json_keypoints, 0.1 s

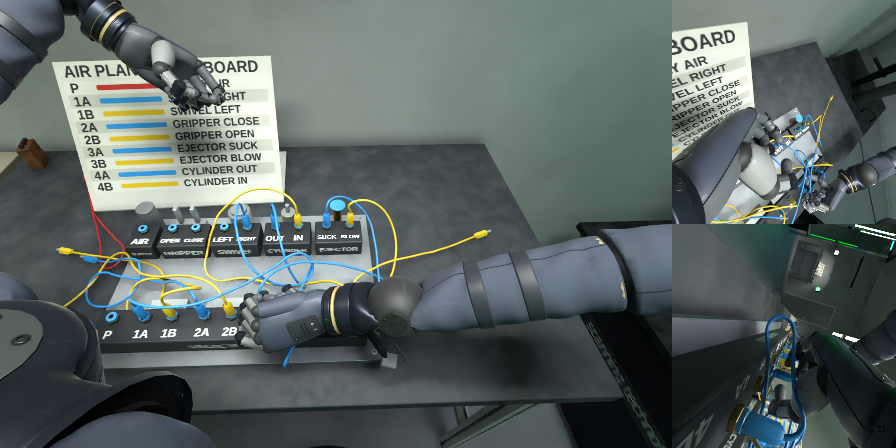R 283 243 65, 34 83 -44, -93 38 0, 16, tips 18 24 106, 18 67 107, 6 43 73, -10 41 65, -21 39 59. L 445 403 276, -35 -82 -44, -81 3 58, 13, tips 17 -27 107, 17 -67 107, 7 -43 74, -10 -40 66, -21 -39 60. Base. Head 26 49. Camera 120 35 524, 59 29 -75, 44 -90 0
{"right": {"points": [242.4, 143.4, 118.6, 299.8, 236.2, 65.5, 266.3, 249.9, 65.4], "thumb": [17.9, 24.0, 106.5], "index": [17.7, 67.2, 107.3], "middle": [6.4, 43.2, 73.5], "ring": [-9.7, 40.7, 64.6], "little": [-21.3, 39.0, 59.1]}, "left": {"points": [486.5, 501.5, 329.7, 431.1, 403.1, 285.9, 458.0, 402.0, 266.8], "thumb": [17.1, -26.9, 106.6], "index": [17.3, -66.7, 107.5], "middle": [6.6, -43.2, 74.1], "ring": [-10.1, -40.1, 65.9], "little": [-21.1, -39.3, 59.8]}, "base": [0.0, 0.0, 0.000], "head": [0.452, 0.852]}

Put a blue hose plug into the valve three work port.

{"right": {"points": [238.5, 133.8, 129.3, 295.6, 226.8, 76.4, 262.5, 240.2, 76.3], "thumb": [17.9, 25.0, 106.5], "index": [17.8, 67.0, 107.4], "middle": [6.4, 43.3, 73.9], "ring": [-9.8, 40.7, 66.2], "little": [-21.3, 39.0, 59.8]}, "left": {"points": [486.5, 501.4, 329.8, 430.9, 402.9, 286.2, 458.2, 401.9, 266.7], "thumb": [16.9, -26.9, 106.6], "index": [17.5, -67.0, 107.2], "middle": [6.6, -43.6, 73.5], "ring": [-10.2, -40.2, 66.4], "little": [-20.8, -39.3, 59.9]}}
